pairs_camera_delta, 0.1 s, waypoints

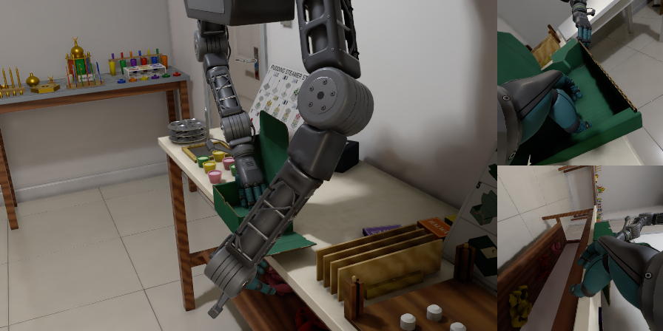R 31 253 1172, 63 48 62, -46 -41 79, 46, tips 15 16 124, 21 77 125, 4 77 125, -12 78 121. L 1 115 1444, 6 94 35, -36 -31 88, 57, tips 15 -11 124, 20 -82 125, 4 -83 125, -13 -85 122. Base. Camera 1427, -5 -94 -35

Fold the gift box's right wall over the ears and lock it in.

R: position x=-2 y=-41 z=-10 rotation rx=-0.3 ry=-0.5 rz=+1.6 grip=+1 thumb thumb_x=+0 thumb_y=+0 thumb_z=+0 index index_x=+0 index_y=+0 index_z=+0 middle middle_x=+0 middle_y=+0 middle_z=+0 ring ring_x=+0 ring_y=+0 ring_z=+0 | L: position x=+0 y=+7 z=+7 rotation rx=-0.1 ry=+0.1 rz=-0.3 grip=+2 thumb thumb_x=+0 thumb_y=+0 thumb_z=+0 index index_x=+0 index_y=-1 index_z=+0 middle middle_x=+0 middle_y=-1 middle_z=+0 ring ring_x=+0 ring_y=-1 ring_z=+0 | base forward=+0 left=+0 turn_left=+0.0
